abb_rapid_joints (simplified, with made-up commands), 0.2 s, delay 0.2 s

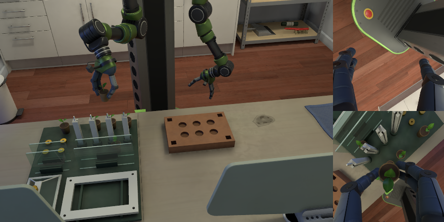R joints 54 -16 132 36 -92 106, 320 -452 954, 10 -24 -97, -91 -41 1, 29, tips 0 -23 145, 12 23 146, -12 23 146. L joints 34 -10 45 0 -95 0, 78 217 561, -28 -20 -94, -77 -53 34, 126, tips 0 75 145, 12 -74 147, -12 -74 147. Torso joints 682. Base. Camera 1281 -737 1640, -67 39 -63, 53 85 -3
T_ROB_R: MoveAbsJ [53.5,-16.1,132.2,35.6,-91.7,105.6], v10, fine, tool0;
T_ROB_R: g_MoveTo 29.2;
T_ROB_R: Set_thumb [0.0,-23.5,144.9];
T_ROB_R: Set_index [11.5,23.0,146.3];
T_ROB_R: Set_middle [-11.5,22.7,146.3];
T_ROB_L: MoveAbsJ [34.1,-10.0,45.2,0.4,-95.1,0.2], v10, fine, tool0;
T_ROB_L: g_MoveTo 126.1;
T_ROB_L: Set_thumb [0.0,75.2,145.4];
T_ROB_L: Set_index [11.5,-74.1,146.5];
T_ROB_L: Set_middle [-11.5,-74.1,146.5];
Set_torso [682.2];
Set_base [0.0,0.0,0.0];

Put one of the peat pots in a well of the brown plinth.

T_ROB_R: MoveAbsJ [33.5,-17.5,130.5,33.9,-86.6,107.6], v400, fine, tool0;
T_ROB_R: g_MoveTo 14.7;
T_ROB_R: Set_thumb [0.0,-16.8,142.7];
T_ROB_R: Set_index [11.5,16.3,144.5];
T_ROB_R: Set_middle [-11.5,16.0,144.5];
Set_base [0.1,0.0,0.0];
